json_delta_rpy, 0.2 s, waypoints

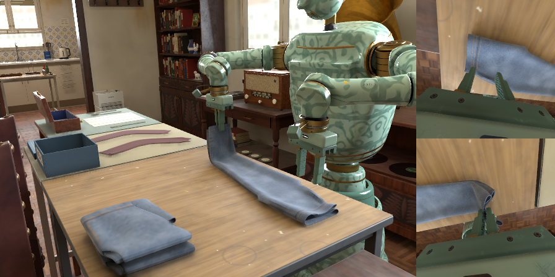R 461 -186 122, -1 0 -100, -1 -100 0, 6. L 524 308 100, 0 -7 -100, -1 -100 7, 44. Base. Camera 1180 913 443, -50 -82 -27, -85 53 -4

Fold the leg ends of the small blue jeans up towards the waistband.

{"right": {"position": {"x": 1.2, "y": 19.1, "z": 9.9}, "rotation": {"roll": -3.6, "pitch": 0.3, "yaw": 0.0}, "grip": 0.06}, "left": {"position": {"x": -0.1, "y": 0.2, "z": -0.3}}, "base": {"forward": -0.1, "left": 0.0, "turn_left": 0.0}}
